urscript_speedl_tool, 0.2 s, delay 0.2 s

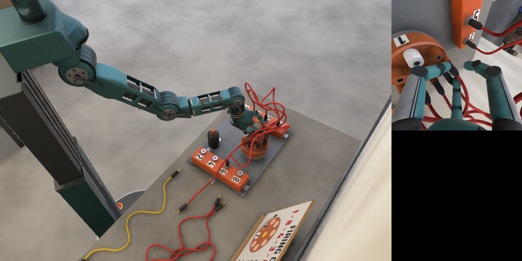R 207 1031 857, 72 68 12, 67 -73 12, 32, tips 0 -23 152, 22 13 153, -21 12 153. Base. Camera 1180, -6 77 64, 100 8 0

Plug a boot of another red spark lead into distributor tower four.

speedl(in_tool([0.004, 0.000, -0.104, 0.00, 0.00, 0.00]), a=5)
rq_move(182)
set_thumb([0.000, -0.020, 0.000])
set_index([0.009, 0.004, -0.001])
set_middle([-0.016, 0.008, -0.001])
set_base([0.000, 0.000, 0.00])
